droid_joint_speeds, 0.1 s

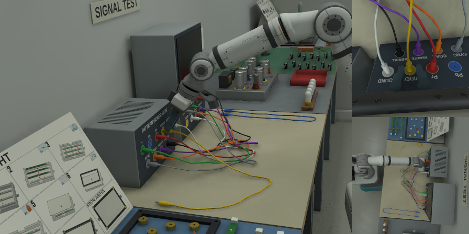R joints 1 21 93 -7 36 13, 707 -25 126, 51 -8 -85, 16 99 0, 23. Torso joints 259. Camera 380 1316 631, 21 -92 -33, -98 -20 -7

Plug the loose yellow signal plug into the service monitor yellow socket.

[-0.27, -0.12, 0.07, -0.25, 0.09, 0.46, 0.79, -0.001]
